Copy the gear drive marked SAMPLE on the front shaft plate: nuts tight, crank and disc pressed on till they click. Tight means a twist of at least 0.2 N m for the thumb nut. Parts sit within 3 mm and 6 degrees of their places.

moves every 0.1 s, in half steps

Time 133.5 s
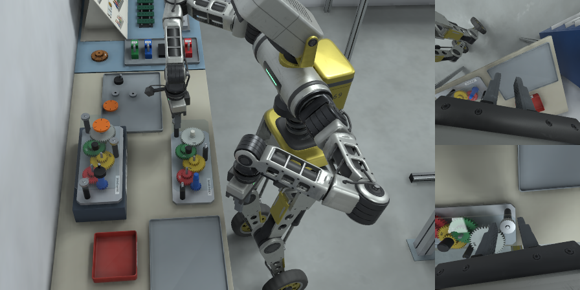C549 R480829562500600500465500594038e478755632 L531785449500600500447500415026e598744426

R500500500500396500500
R500498500500396500500e499492497
R500500500500394500500
R500500500500394500500
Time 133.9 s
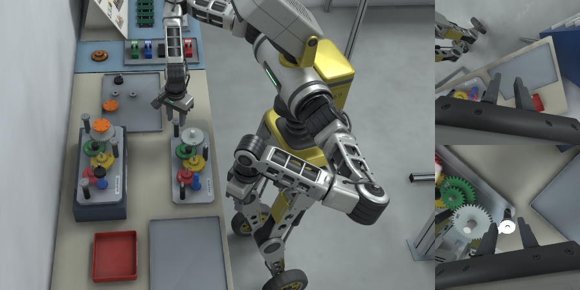C549 R480829562500600500414500551038e478754631 L531785449500600500447500415026e598744426

R500500500500394500500
R500500500500396500500e499492497
R500500500500396500500
R500500500498394499500
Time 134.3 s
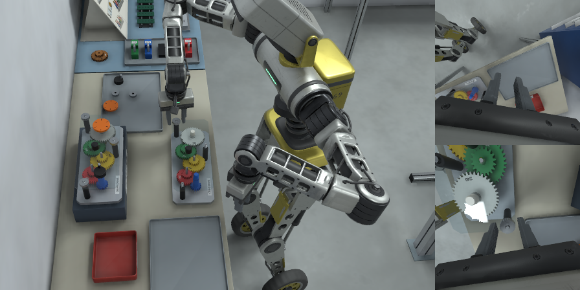C549 R480829562500600500406500467038e477753631 L531785449500600500447500415026e598744426

R500500500498394499500
R500500500500396500500e499490497
R500500500500394500500
R500500500500394500500
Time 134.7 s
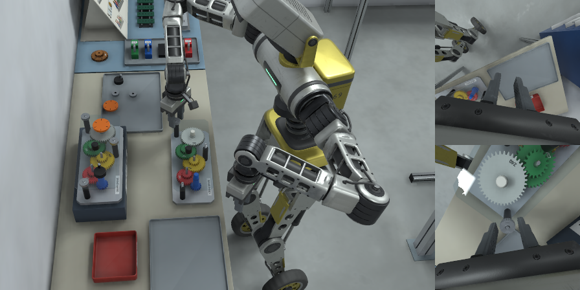C549 R480829562500600500448500415038e478752631 L531785449500600500447500415026e598744426

R500500500500396500500
R500500500500396500500
R500500500500402500500e500492500
R500500500500438500500
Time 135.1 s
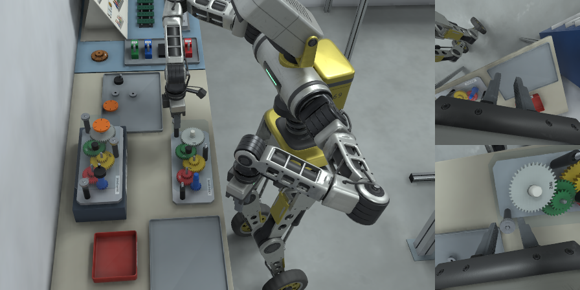C549 R480829562500600500526500403038e478752631 L531785449500600500447500415026e598744426

R500500500500476500500
hold
hold
hold
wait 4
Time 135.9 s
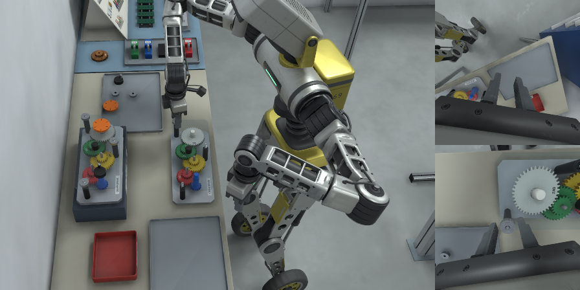C549 R480829562500600500530500405038e478751631 L531785449500600500447500415026e598744426

R499500502500500500462
hold
R500500500
hold
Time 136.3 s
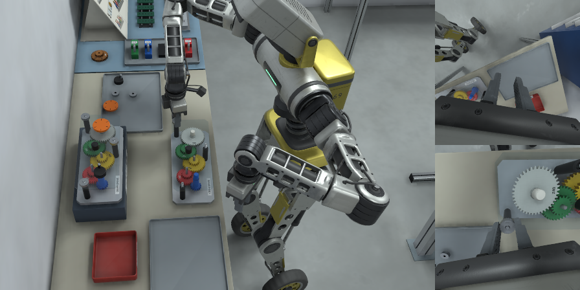C549 R480829562500600500530500405026e478751631 L531785449500600500447500415026e598744426

R500500500500522500500
R499500502500564500500
R499500502500594500500
R499500502500604500500
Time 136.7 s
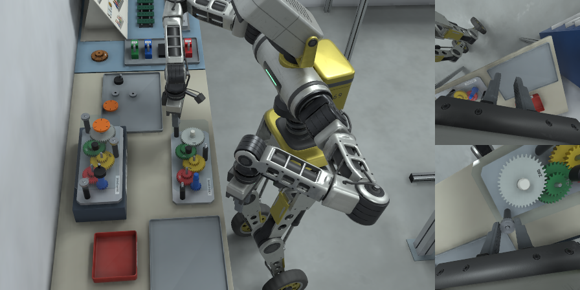C549 R480829562500600500481500402026e478752631 L531785449500600500447500415026e598744426

R499500502500606500500e500498500
R499500502500606500500
R499500502500606500500
R499500502500606500500
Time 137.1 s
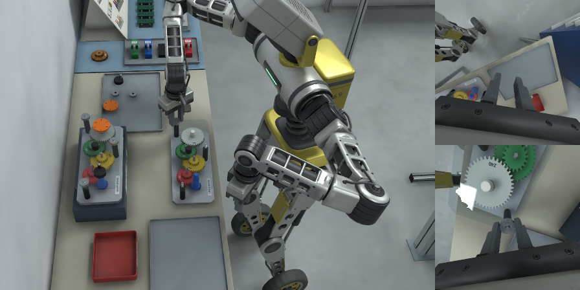C549 R480829562500600500418500443026e478753631 L531785449500600500447500415026e598743426

R499500502500606500500e501502503
R499500502500606500500
R499500502500606500500
R499500502501606498500
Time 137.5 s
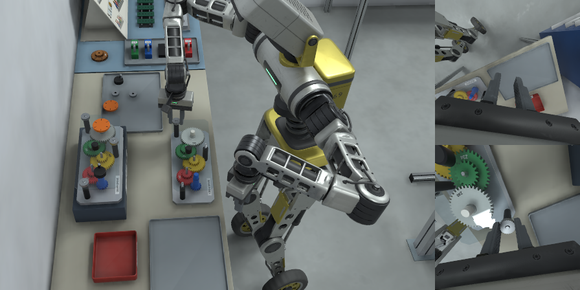C549 R480829562500600500402500518026e478754632 L531785449500600500447500415026e598743426

R499500502501604498500e500500500
R499500502500604500500
R499500502500606500500
R499500502500606500500
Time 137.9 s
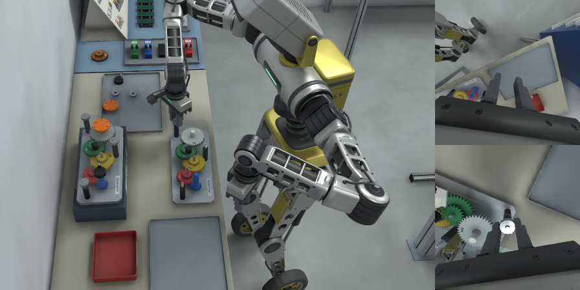C549 R480829562500600500442500581026e478755632 L531785449500600500447500415026e598744426

R499500502500606500500e501500503
R499500502500606500500
R500500500500606500500
R500500500500606500500
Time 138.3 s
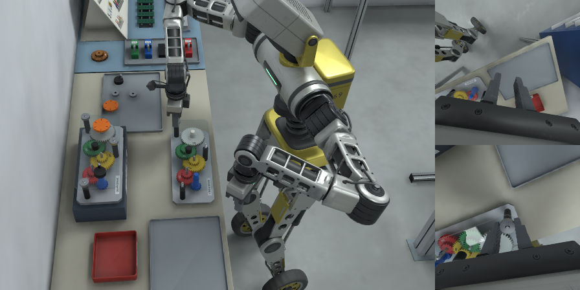C549 R480829562500600500516500599026e478756632 L531785449500600500447500415026e598743426

R500500500500604500500e501502503
R500500500500604500500
R500500500500606500500
R500500500500606500500e499502502
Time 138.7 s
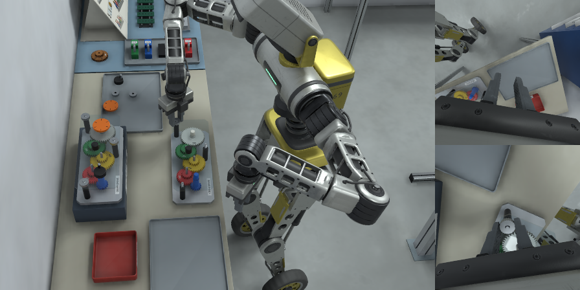C549 R480829562500600500581500559026e478757632 L531785449500600500447500415026e598744426

R500500500500582500500
R500500500500540500500
R500500500500512500500
hold
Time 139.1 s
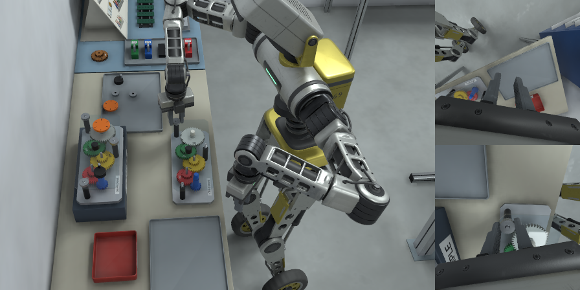C549 R480829562500600500594500535026e478757632 L531785449500600500447500415026e598743426

hold
R500500500500498500512
hold
hold
hold
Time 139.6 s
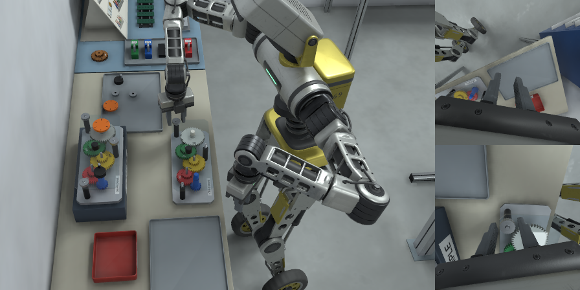C549 R480829562500600500594500535038e478757632 L531785449500600500447500415026e598743426

R500500500500478500500
R500500500500436500500
R500500500500406500500
R500500500500396500500e500490500 Le500502500
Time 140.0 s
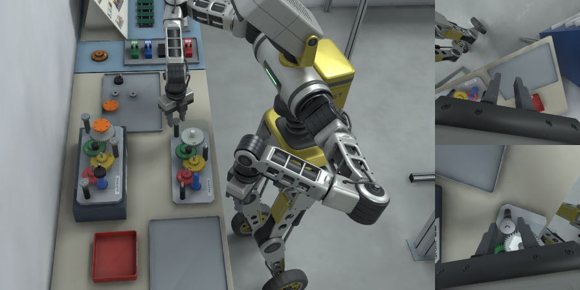C549 R480829562500600500573500569038e478757632 L531785449500600500447500415026e598743426

R500500500500396500500
R500500500500396500500
R500500500500394500500
R500500500500394500500e499492497
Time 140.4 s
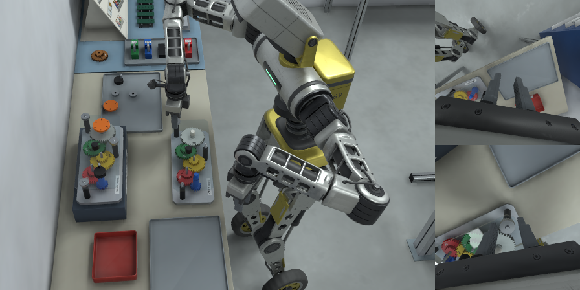C549 R480829562500600500504500600038e478756632 L531785449500600500447500415026e598744426

R500500500500396500500
R500500500500396500500
R502500501500396500500
R500500500500394500500e499492497
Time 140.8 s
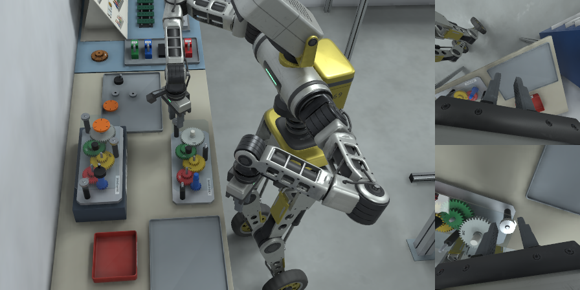C549 R480829562500600500433500574038e478755632 L531785449500600500447500415026e598744426

R500500500500394500500
R500500500500396500500
R500500500500396500500
R500500500500396500500e499490497
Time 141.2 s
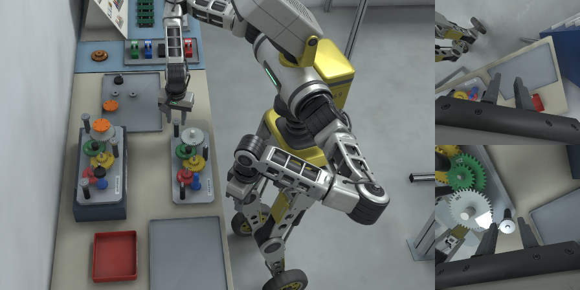C549 R480829562500600500400500506038e478754632 L531785449500600500447500415026e598743426

R500500500500394500500
R500500500500394500500
R499500502500396500500
R499500502500396500500
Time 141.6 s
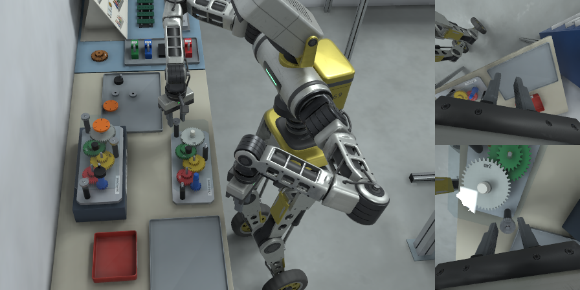C549 R480829562500600500419500442038e478753631 L531785449500600500447500415026e598744426

R500500500500396500500e500492500
R500500500500394500500
R501500498500394500500
R500500500500396500500
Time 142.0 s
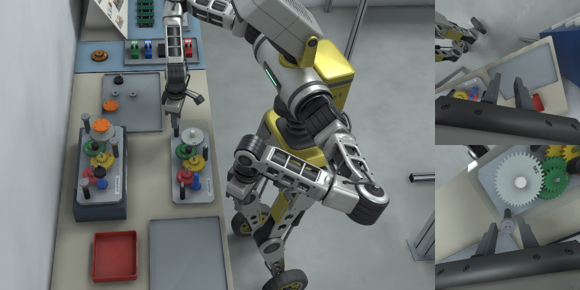C549 R480829562500600500492500400038e478752631 L531785449500600500447500415026e598744426

R500500500500418500500
R500500500500460500500
hold
hold
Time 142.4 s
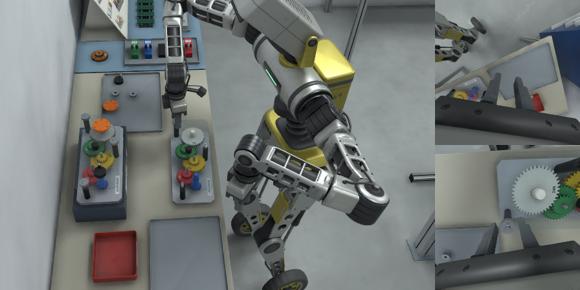C549 R480829562500600500529500404038e478752631 L531785449500600500447500415026e598744426

R500500500500500500462
hold
hold
hold
